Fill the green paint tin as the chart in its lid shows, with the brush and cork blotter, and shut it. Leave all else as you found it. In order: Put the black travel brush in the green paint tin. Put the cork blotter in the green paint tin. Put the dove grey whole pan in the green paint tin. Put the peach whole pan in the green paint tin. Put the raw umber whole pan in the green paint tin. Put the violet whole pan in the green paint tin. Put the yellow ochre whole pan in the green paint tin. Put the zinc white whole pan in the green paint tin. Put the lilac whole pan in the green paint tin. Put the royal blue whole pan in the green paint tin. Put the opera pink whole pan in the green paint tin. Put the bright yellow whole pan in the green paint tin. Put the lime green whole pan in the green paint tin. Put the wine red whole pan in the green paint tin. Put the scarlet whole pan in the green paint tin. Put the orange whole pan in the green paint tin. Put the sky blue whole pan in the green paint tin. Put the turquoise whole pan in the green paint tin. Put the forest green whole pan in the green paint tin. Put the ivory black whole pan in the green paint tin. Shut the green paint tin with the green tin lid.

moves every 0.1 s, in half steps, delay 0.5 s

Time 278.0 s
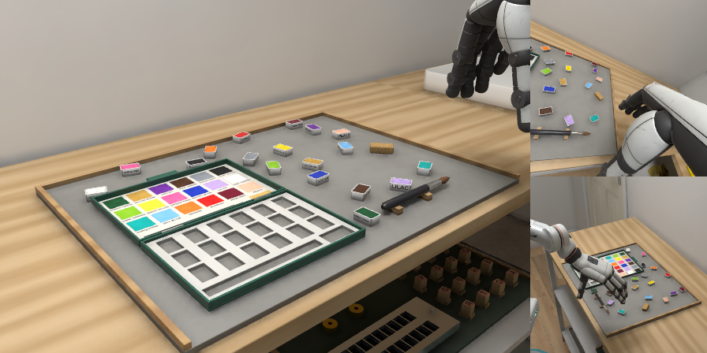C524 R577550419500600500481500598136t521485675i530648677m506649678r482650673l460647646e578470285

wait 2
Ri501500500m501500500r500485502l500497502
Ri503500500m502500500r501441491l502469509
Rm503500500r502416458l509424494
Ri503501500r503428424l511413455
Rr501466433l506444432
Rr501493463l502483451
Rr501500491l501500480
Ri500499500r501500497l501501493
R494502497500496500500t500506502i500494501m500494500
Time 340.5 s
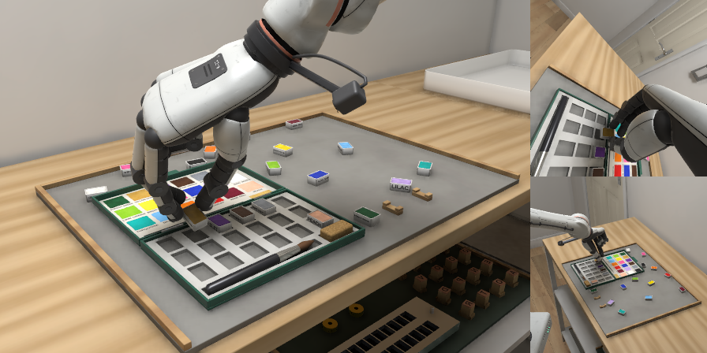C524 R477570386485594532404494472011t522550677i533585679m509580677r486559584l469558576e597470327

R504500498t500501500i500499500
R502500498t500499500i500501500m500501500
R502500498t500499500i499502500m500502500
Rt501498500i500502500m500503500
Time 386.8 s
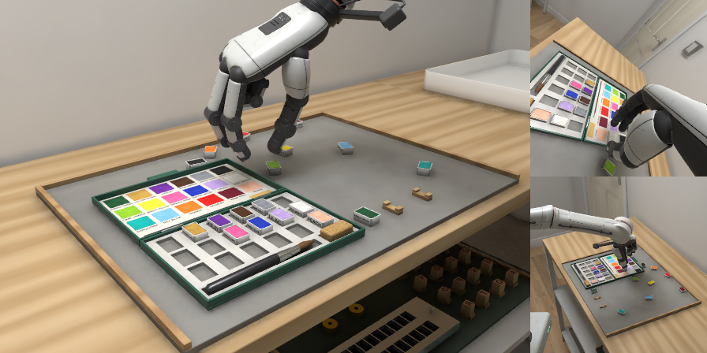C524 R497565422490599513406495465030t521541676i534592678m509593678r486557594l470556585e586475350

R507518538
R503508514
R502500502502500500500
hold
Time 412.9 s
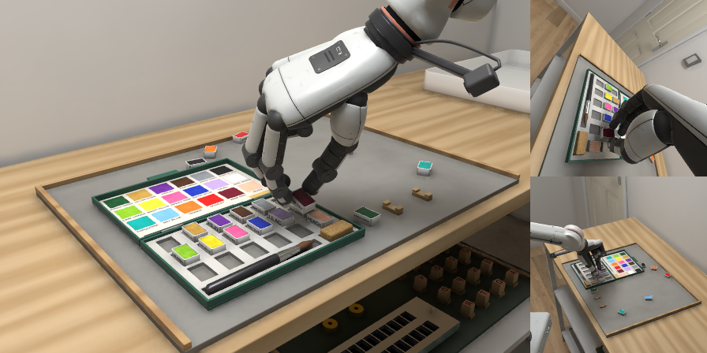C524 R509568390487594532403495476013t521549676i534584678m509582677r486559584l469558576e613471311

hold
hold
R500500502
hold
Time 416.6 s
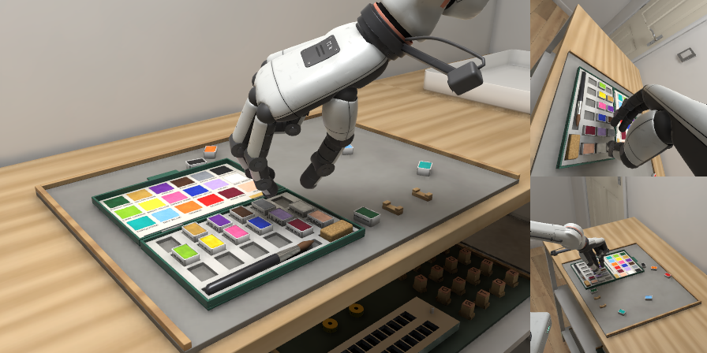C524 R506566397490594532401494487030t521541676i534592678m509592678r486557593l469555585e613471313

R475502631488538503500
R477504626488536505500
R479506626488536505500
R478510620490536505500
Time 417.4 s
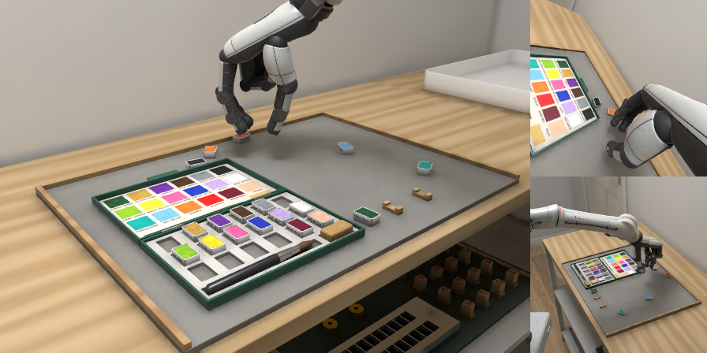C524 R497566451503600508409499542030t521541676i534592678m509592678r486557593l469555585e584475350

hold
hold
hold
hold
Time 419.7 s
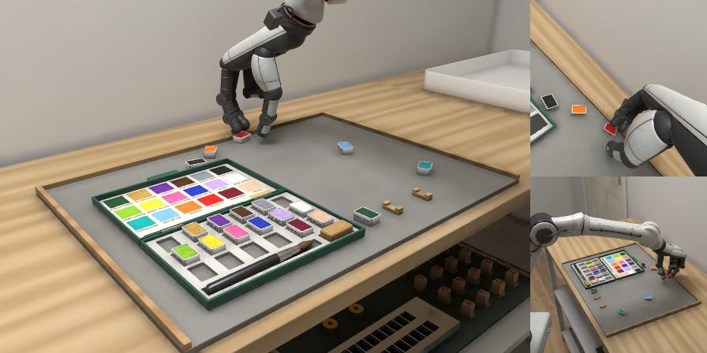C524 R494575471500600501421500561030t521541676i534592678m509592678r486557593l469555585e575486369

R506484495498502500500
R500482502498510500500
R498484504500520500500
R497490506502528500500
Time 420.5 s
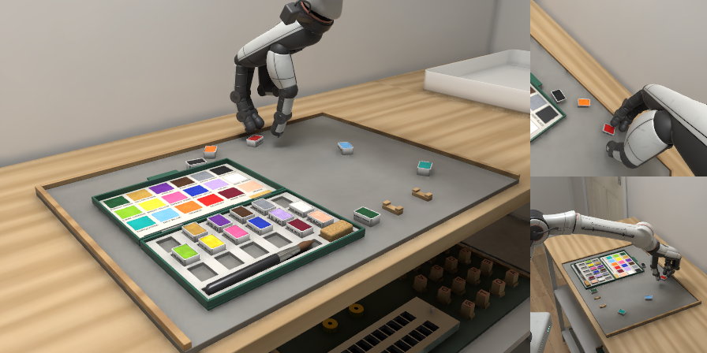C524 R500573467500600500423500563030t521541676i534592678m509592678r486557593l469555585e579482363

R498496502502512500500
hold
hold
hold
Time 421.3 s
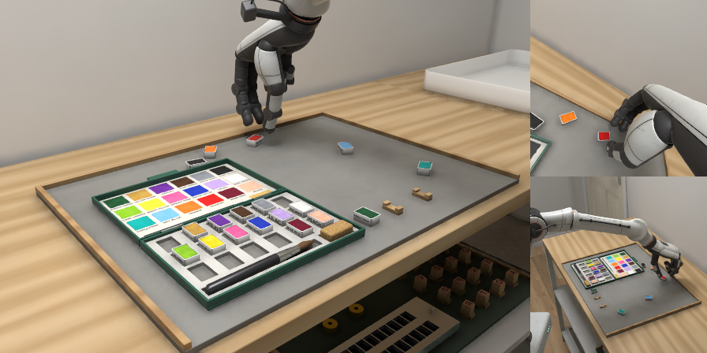C524 R498571470499600502448498586030t521541676i534592678m509592678r486557593l469555585e577481360

R502518500
R504524500500496502500t500502500i500498500m500498500
R502524498t500503500m500499500l501500499
R502516498t500502500i500497500m500498500l501500500
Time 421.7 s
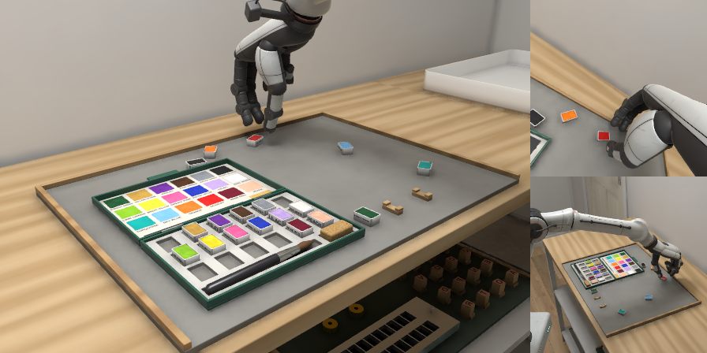C524 R498571470499600502445498583030t521541676i534592678m509592678r486557593l469555585e577481361

Rt500506500i500494500m500494500
Rt500503500m500490500
Rt500503500i500494500m500495500
Rt500503500i500495500m500496500
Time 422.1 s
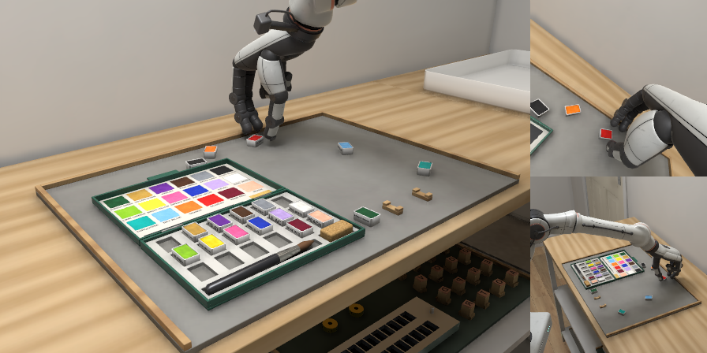C524 R498575470499600503437498578029t521541676i534592678m509592678r486557593l469555585e577482363

hold
Rt500499500i499498499m500499500
Rt500503499i499497498m500499499r500500498l500500498
Rr500500496l501500496
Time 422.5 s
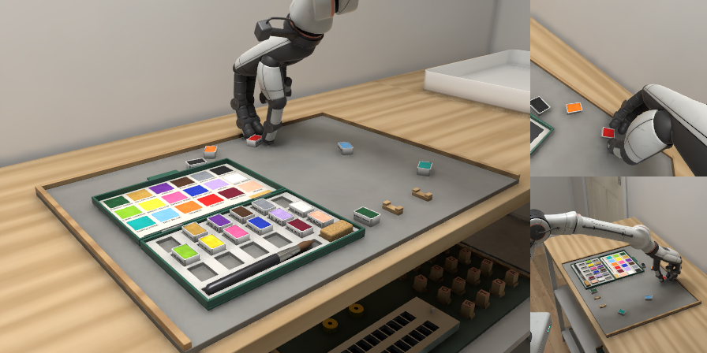C524 R498577470499600503437497578017t521546676i534585678m509584678r486557593l470555585e577482363

R502494500t501506498i500497499m500498499r500500496
R502488500t501505499r500500496l501501496
R502478500i499496500r500500496l500501497
R503472494500498500500r500501496l500501497
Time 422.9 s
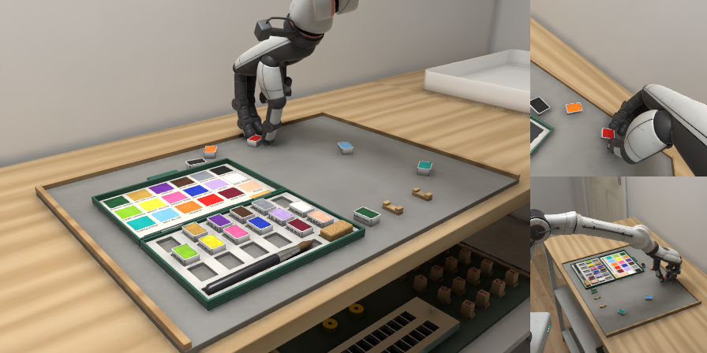C524 R498577470499600503437497578014t521547677i534583679m509582678r486557593l470555585e577482363

R503466470502490498500l500501497
R503464442504480496500
R504468411507468493500i499495498r499502498
R506476387509458493500
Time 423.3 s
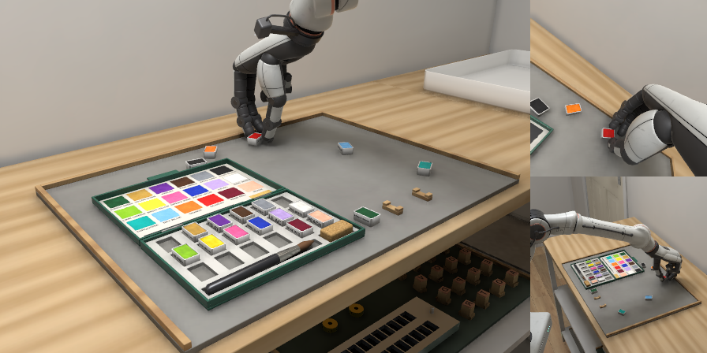C524 R498576470499600503437497578012t521548676i534583678m509580677r486557588l470556580e577482363

R507482375509454493500
R509486373509452493500
R509492373510452495500
R509494375510454495500
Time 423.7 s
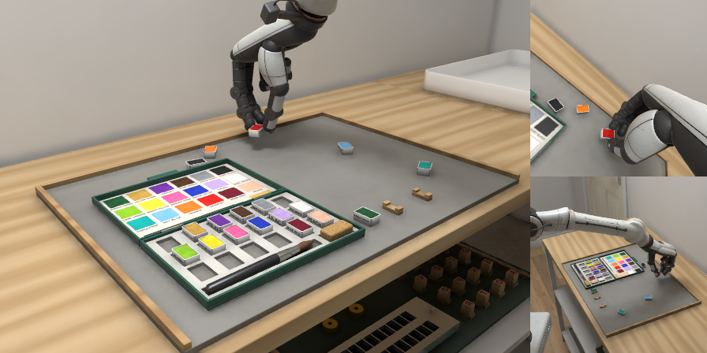C524 R498569462501600505429497571013t521548676i534583679m509580677r486558585l470557577e579479358

R509496371510454497500
R509500373508454497500
R511502375508452499500
R511504377508452499500
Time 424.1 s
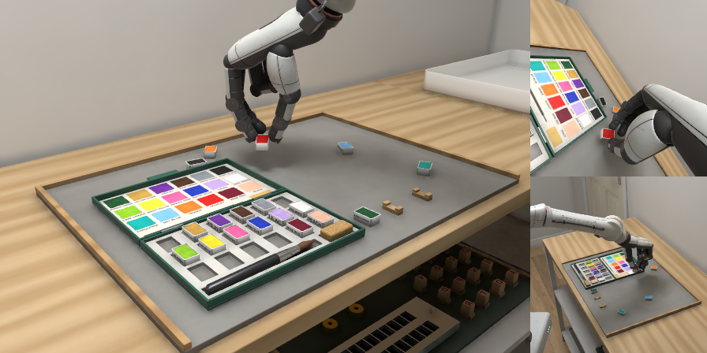C524 R499566437503599516410496543012t521547676i534582678m509580677r486559584l469557576e589472341

R512508383508456501500
R509514395506460501500
R507516423504470502500
R504516453500482502500
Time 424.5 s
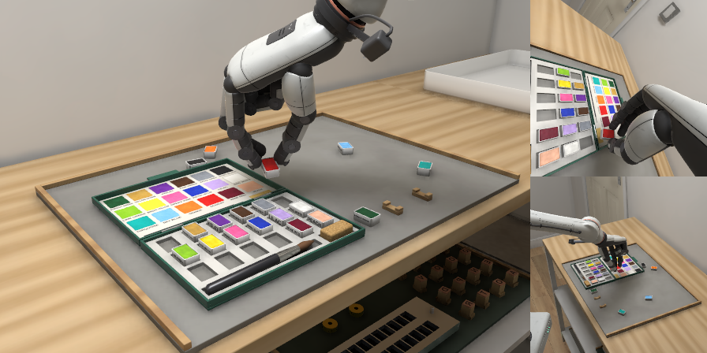C524 R501565410498597526401495509012t521547676i534582678m509580677r486559584l469557576e600469326

R502510478
hold
R502500500
hold
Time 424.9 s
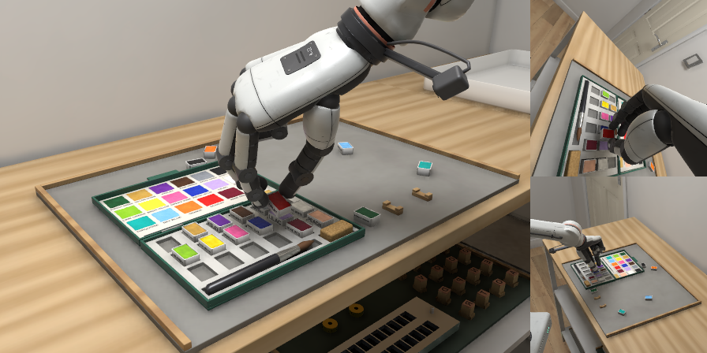C524 R502567387488594532403495478012t521547676i534582678m509580677r486559584l469557576e612471315

R502502500
R500514502498502498500
R498526502
R498520498498502500500
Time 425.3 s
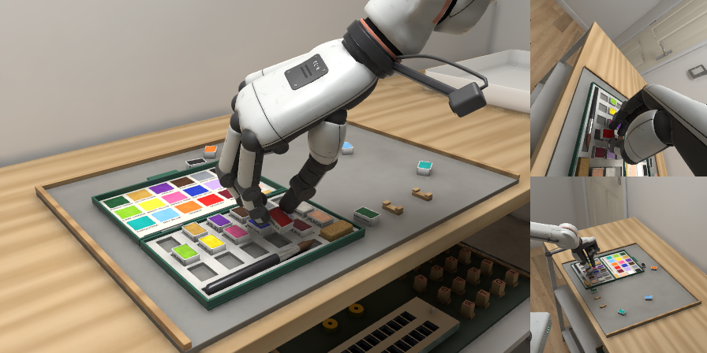C524 R502569382486594532404495472012t521547676i534582678m509580677r486559584l469557576e614471313

R500506496
R503500494
Rt501504499i500497499
R504502498t500501500i500499500
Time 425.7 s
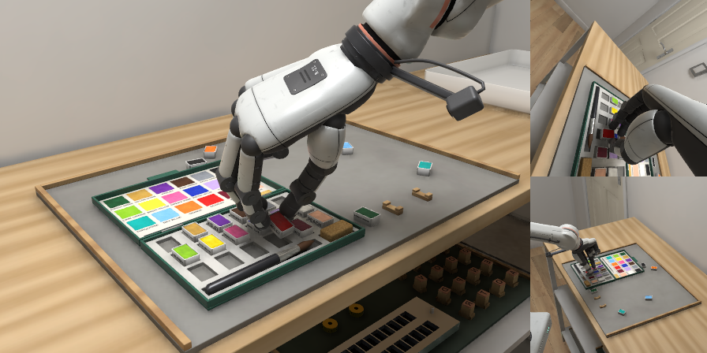C524 R502571382487594531404495473012t521547676i534582678m509580677r486559584l469557576e613471314

R502502498t500499500i500501500m500501500
Rt500498500m500502500
Rt501498500i500502500m500503500
Rt501498500i500503500m500503500
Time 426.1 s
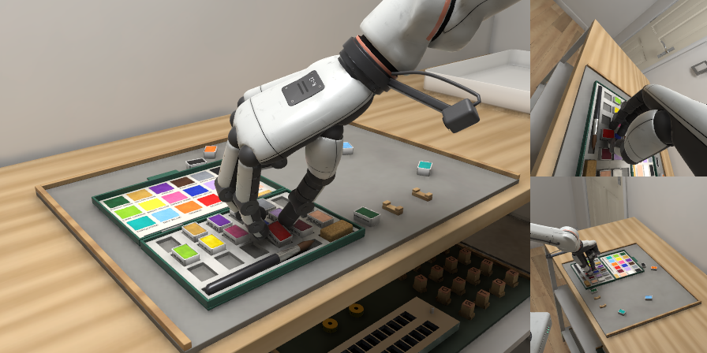C524 R501574381487594530404495474012t521547676i534582678m509580677r486559584l469557576e612471315

Ri500502500
Ri500503500m500503501r500500503l500499502
hold
R500492500l500500502
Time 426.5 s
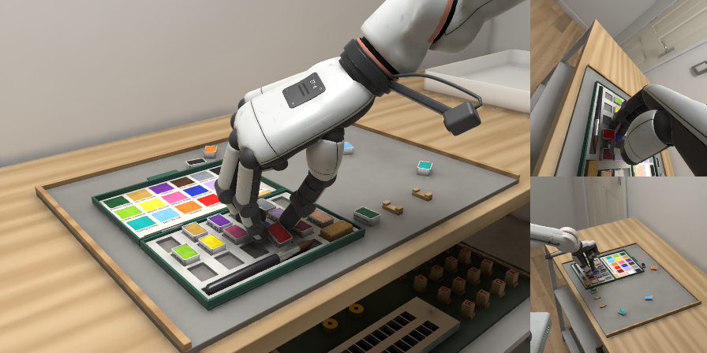C524 R501574381487594530404495474015t520546676i534584678m509581677r486559584l469557576e613471315

R500486500r500499501l501500502
R500478500t500501500m500501500r500499502l501500502
R502474500r500498504l501499504
R502482500m500501500r500498504
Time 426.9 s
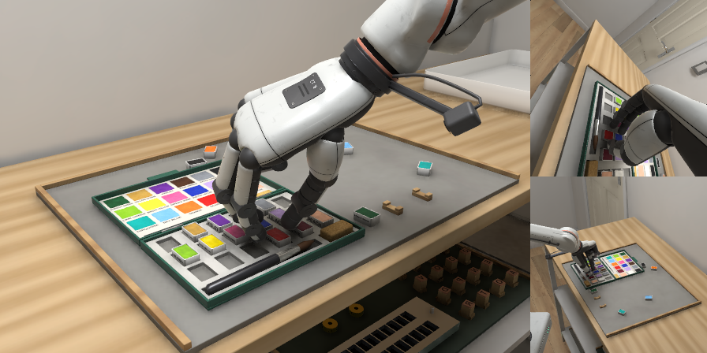C524 R501574381487594530404495474020t521545676i534587679m509585677r486559585l469557577e613471315

R502494500m500501500r500500503
Rr500500503l501500502
hold
hold
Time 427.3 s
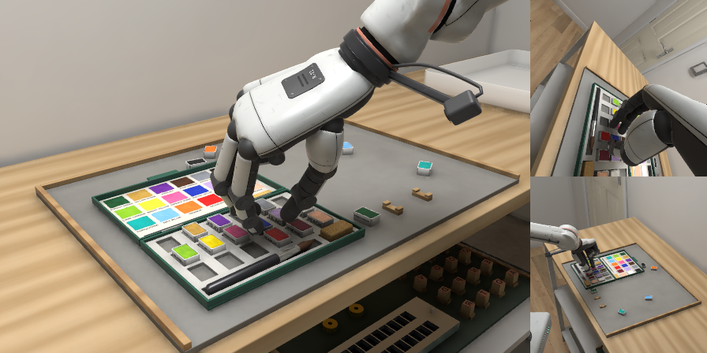C524 R501571381487594530404495474021t521545676i534588679m509586677r486558588l469556580e613471314

Rl500500501
hold
R500500502
hold
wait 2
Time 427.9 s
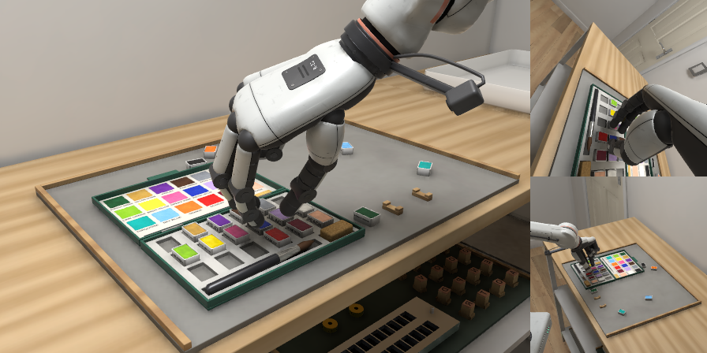C524 R501569381487594530404495474021t521545676i534588679m509587678r486557593l470556584e614471314

R499490510500504500500t500495500i500504499m500505500
R494480527498508498500
R483478554494514499500
R475482580492520499500
R469488601490526499500
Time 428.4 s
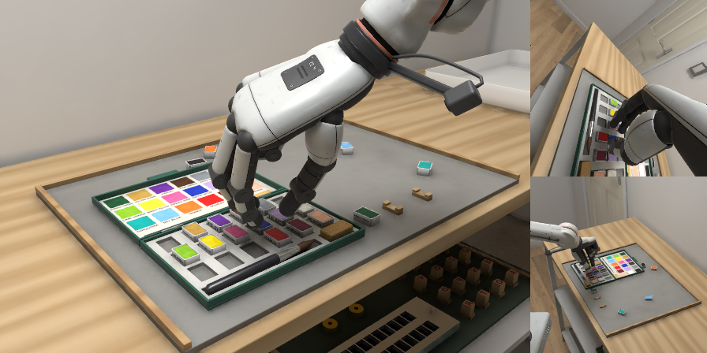C524 R501569381487594530404495474021t521545676i534588679m509587678r486557594l470556585e614471314

R465492607490528499500
R466496611490528499500
R466498613492530501500
R466500613492530503500
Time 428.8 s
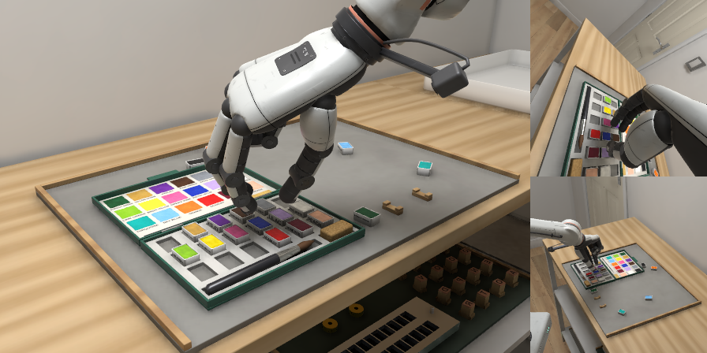C524 R499566387489595529402495480030t521541676i534591678m509592678r486557594l470556585e611470316

R466502611492530503500
R467504609492528505500
R466508611492528505500
R469512603494528505500
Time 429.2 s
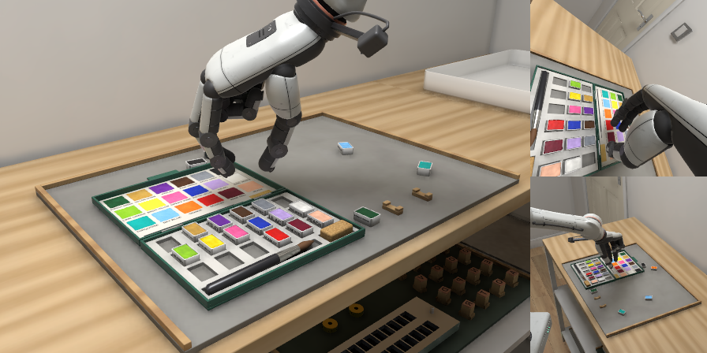C524 R493565406495597522400496497030t521540676i534592678m509592678r486557594l470556585e596470330

R474514589494524505500
R481514562498516504500
R489514537500510504500
R495508514
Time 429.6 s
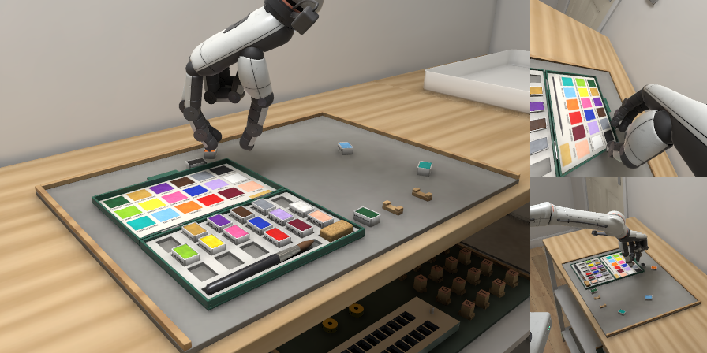C524 R485566433499599513402496522030t521540676i534592678m509592678r486557594l470556585e583474346

hold
hold
hold
hold
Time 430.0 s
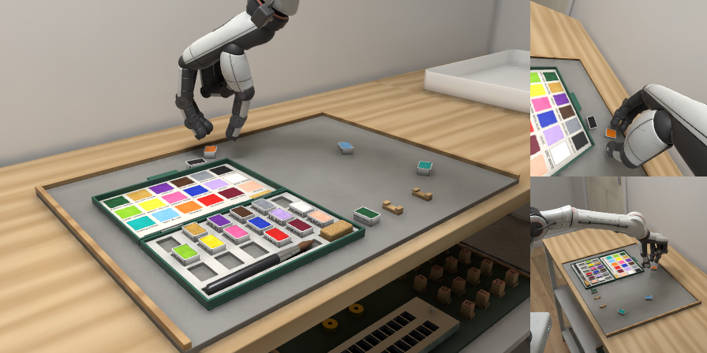C524 R480569451499600507407497537030t521540676i534592678m509592678r486557594l470556585e574482360

hold
R502496498
hold
R502496498
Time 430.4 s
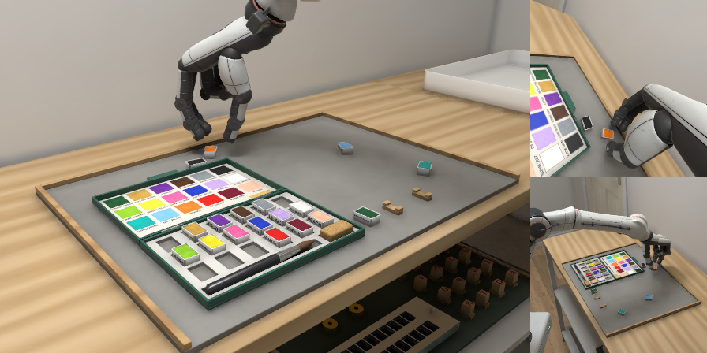C524 R479571454498600507408496540030t521540676i534592678m509592678r486557594l470556585e573483361

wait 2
R502508498
R502518498500502500500
R502522498
R502514500
R504506500
R508500497
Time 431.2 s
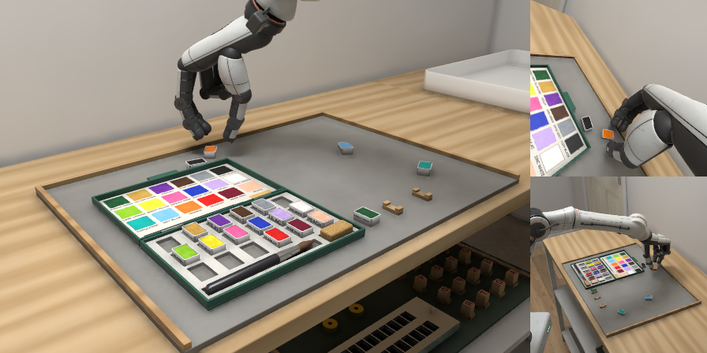C524 R479571454498600508408495540030t521540676i534592678m509592678r486557594l470556585e573482361

R514498497
R522498498
R526498498
R526496498
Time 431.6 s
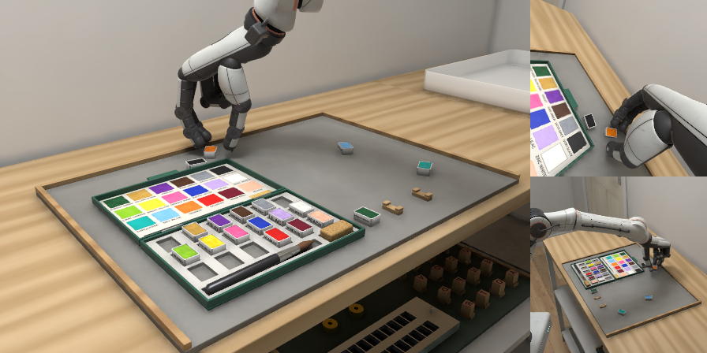C524 R479575454498600508409496541030t521540676i534592678m509592678r486557594l470556585e573483362

R526498500
R524498500
R514492499
R504484500i499500500
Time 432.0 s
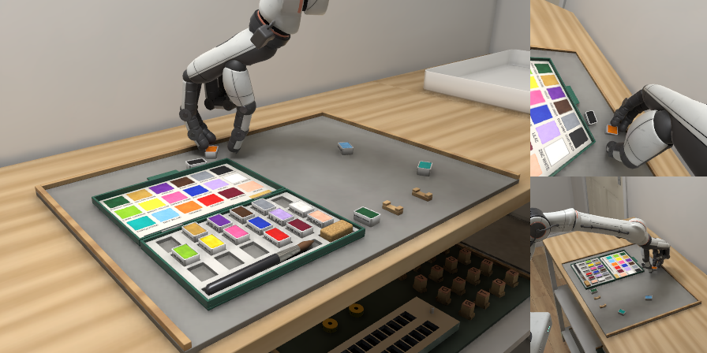C524 R481575454498600508409495541030t521540676i534592678m509592678r486557594l470556585e574482361

R489478515494500501500
R482478528488500501500
R488486523490500501500
R499492506496500500500
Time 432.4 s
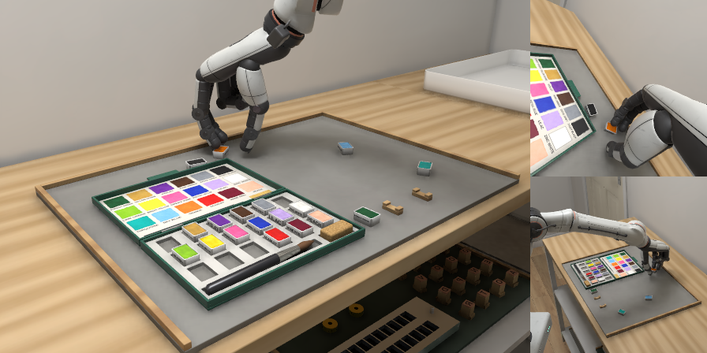C524 R486575454498600508409495541030t521540676i534592678m509592678r486557594l470556585e577481359

R502496498
hold
hold
R502496498500504500500
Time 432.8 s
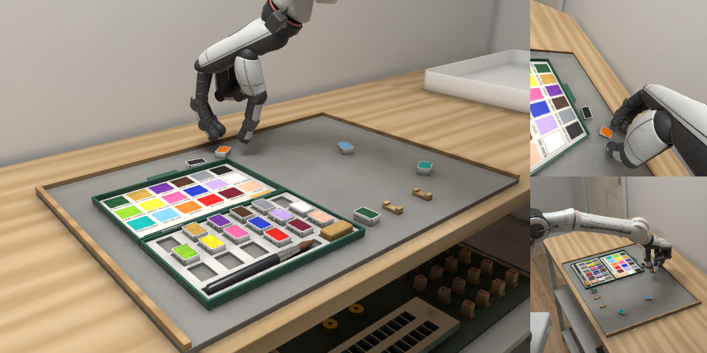C524 R484572457498600503409497541030t521540676i533592678m509592678r486557594l470556585e575483363

R502494498500510500500
R502496498500520502500
R502502496500526502500
R502506496502524500500
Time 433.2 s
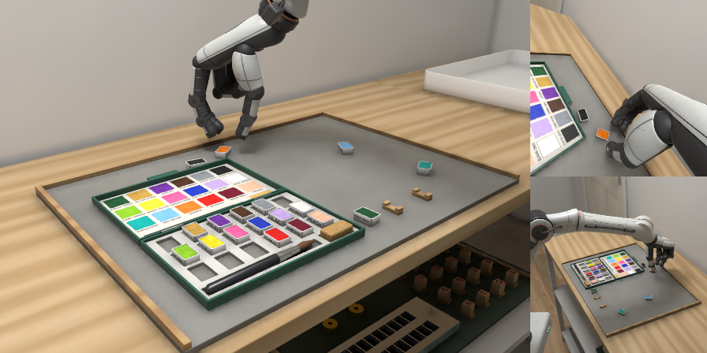C524 R484571457498600501409498541031t521540676i533592678m509592678r486557594l470556585e574484364

R500508496502520500500
R500516498502512500500
R502524498t500502500i500499500m500498500
R502522498t501502500i501500500m500499500
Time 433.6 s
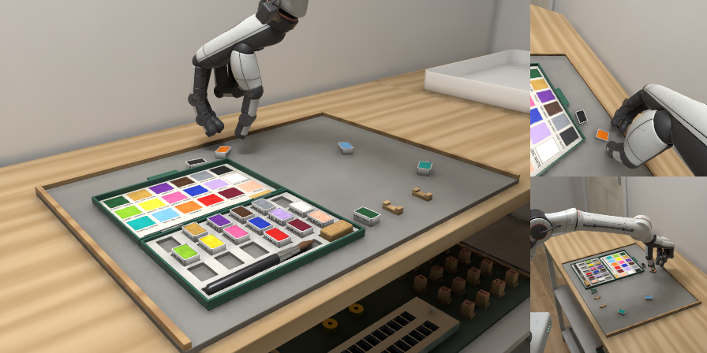C524 R484571457498600501412497548031t521540676i533592678m509592678r486557594l470556585e575483363

R502516498t501504499i500499500m500499500r500501497l501500497
Rt500504500i500497500m500496500r500500501l501500500
R502500498500500500500t500508500i500491500m500491500r500500501
Rt500499500i500501500m501500500l500500501
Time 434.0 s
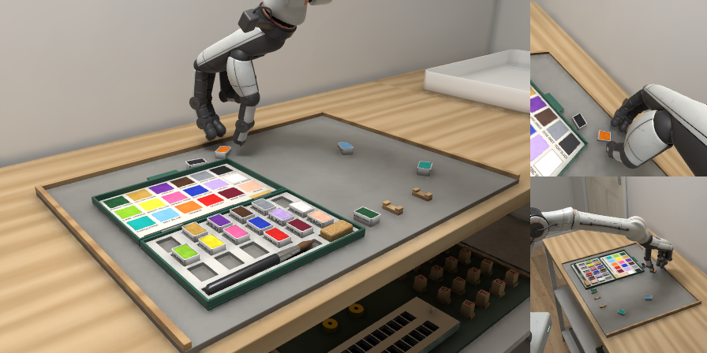C524 R484573457498600502420497560031t521540676i533592678m509592678r486557594l470556585e574482360

Rt500504499i500499499m500499499r500501497l500500498
Rt500504499i500499499m500499499r500500496l500500496
Ri500496500r500500496
Rt500498501i500501501m500500501r500500503l500500502
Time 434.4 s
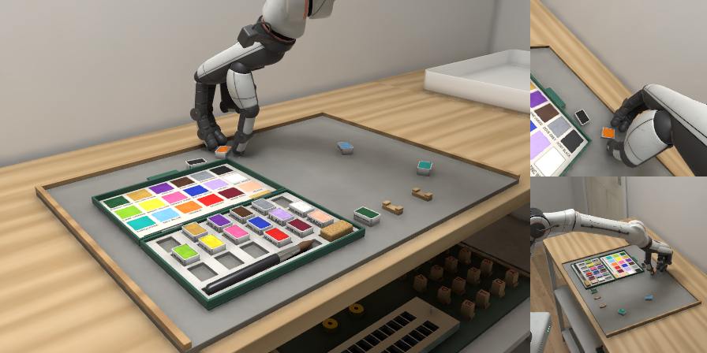C524 R484577457498600502420497560027t522543676i534592678m509591678r486557592l470556583e574482361

Rt500496501i500503501m500497501
hold
Rt500502500i500498500m500500499r499500500
Rt500506499i500496499m500501499r500500496l501501497
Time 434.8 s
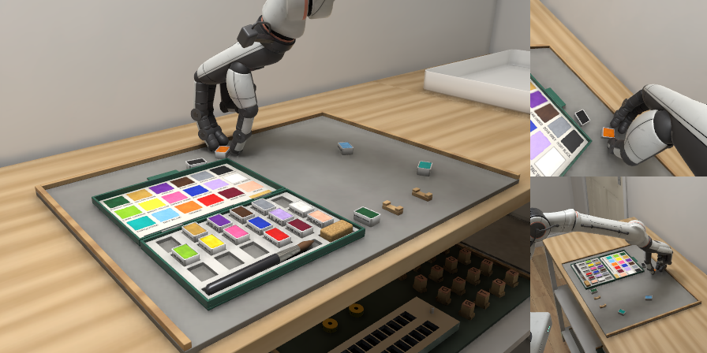C524 R484577457498600502420497560018t521548676i534588677m509587677r486557591l470556582e574482361

Rt500504500i500495500m500499500r500499500l501500500
Rt500503500i500495500r500500501
Rt500501500i499499500m500501501r500500501
Rt501503499i499499499m500501500r500501497l500501497
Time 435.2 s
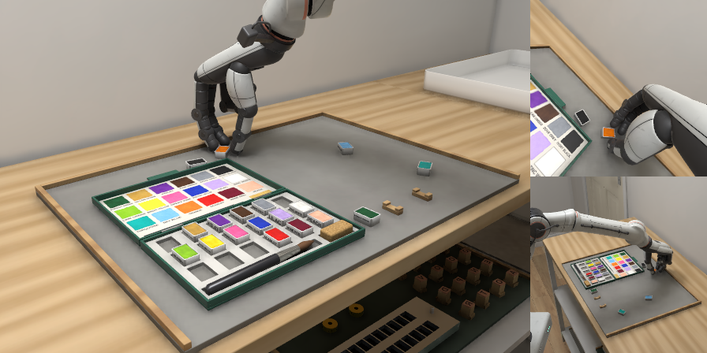C524 R484577457498600502420497560018t521547676i534589678m509584678r486557594l469556584e574482361

Rr500500496l501500496
R502494500t501506499i500496499m500497499r500500496l501500496
R502486500t500505499i500495499r500500496l500501497
R502478500r500500496l500501497
